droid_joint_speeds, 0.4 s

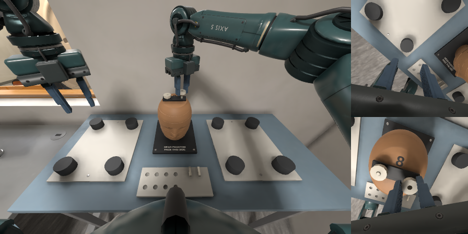R joints 114 8 -100 63 -66 95 -159, 526 -24 244, 0 0 -100, 53 -84 0, 26. L joints 122 58 -90 111 -64 108 -89, 371 253 286, 0 0 -100, 55 -83 0, 42. Torso joints 330. Base. Head 0 40. Camera 114 0 459, 76 0 -64, 0 -100 0

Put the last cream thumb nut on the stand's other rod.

[0.00, 0.02, -0.10, 0.06, 0.05, -0.11, 0.76, 1.00, 0.00, 0.00, 0.00, 0.00, 0.00, 0.00, 0.00, 0.62, 0.002, 0.000, 0.000, 0.000, 0.00, 0.00]
